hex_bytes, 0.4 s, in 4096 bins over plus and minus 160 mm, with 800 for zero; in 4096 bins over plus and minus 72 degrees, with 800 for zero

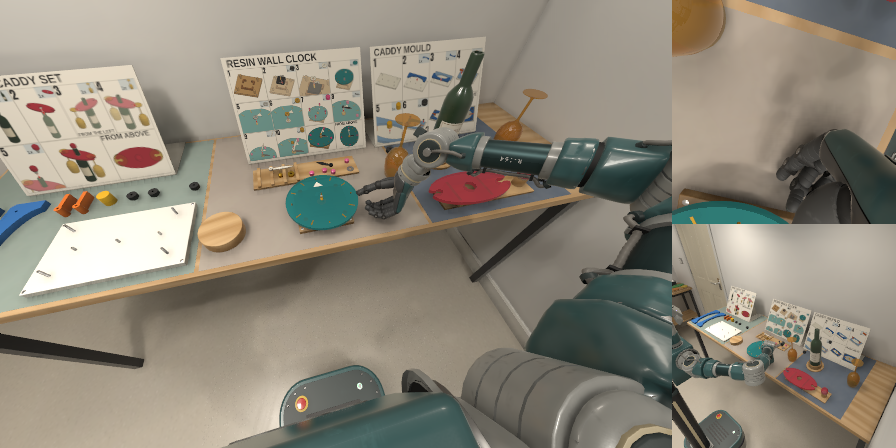R 82 451 425, -87 48 14, 47 88 -8, 32, tips 15 18 127, 20 80 128, 5 50 113, -12 53 115, -25 60 107. Base. Head -14 53. Camera 491, 0 80 60, 100 0 0

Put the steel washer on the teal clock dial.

7FD7FD7FC8008008003E780B7557CE7E08B27C480B80C70980380168480C78460D800800800800800
